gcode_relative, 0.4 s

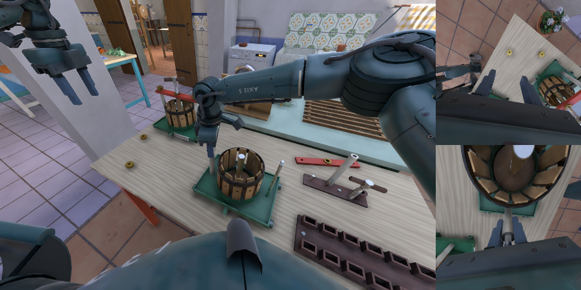R 457 75 153, 0 -1 -100, -100 0 0, 19. L 468 444 326, -2 1 -100, 100 0 -2, 53. Base. Head 7 43. Camera 112 10 509, 73 9 -68, 12 -99 0

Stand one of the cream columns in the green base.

T1 G91 G1 X-0.9 Y0.9 Z0.0 A0.0 B0.0 C0.0 S39.6
